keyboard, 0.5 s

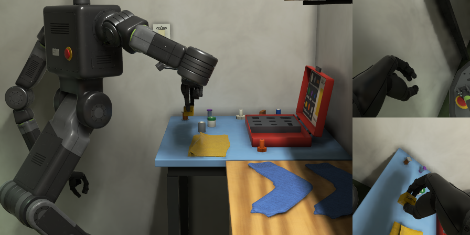R 39 374 1847, 2 100 0, 15 0 99, 19, tips 15 30 124, 24 65 125, 6 64 125, -10 41 58, -21 41 53. L -434 786 2050, 18 96 21, -63 28 -72, 16, tips 15 -31 124, 23 -62 125, 7 -63 125, -10 -40 66, -21 -39 59. Base. Camera 1274, -1 22 98, 100 2 0

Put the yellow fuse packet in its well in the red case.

R> d64 w25 e20 l4 x15 ring -1 1 -1 little 0 1 -1
